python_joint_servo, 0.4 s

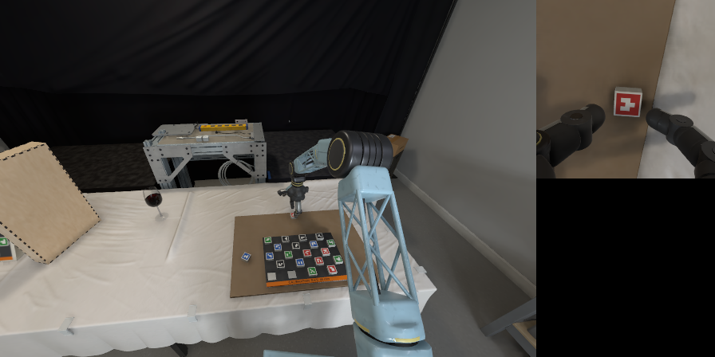R joints -3 48 10 83 -10 50 1, 821 125 813, -1 0 -100, 97 25 -1, 42, tips 0 -33 176, 30 124 157, 0 32 178, -30 120 161. Torso joints 416. Base. Head 5 35. Camera 28 210 1584, 81 6 -58, 8 -100 0
arm.servo_j([-0.047, 0.840, 0.178, 1.454, -0.169, 0.874, 0.025])
arm.gripper.move(0.042)
arm.move_thumb(0.000, -0.033, 0.176)
arm.move_index(0.030, 0.124, 0.157)
arm.move_middle(0.000, 0.032, 0.178)
arm.move_ring(-0.030, 0.120, 0.161)
torso.move(0.416)
base.move(0.000, 0.000, 0.000)
head.move(0.079, 0.616)

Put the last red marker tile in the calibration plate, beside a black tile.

arm.servo_j([-0.046, 0.843, 0.180, 1.454, -0.172, 0.867, 0.018])
arm.move_thumb(0.000, -0.034, 0.175)
arm.move_index(0.030, 0.125, 0.157)
arm.move_middle(0.000, 0.031, 0.178)
arm.move_ring(-0.030, 0.124, 0.158)
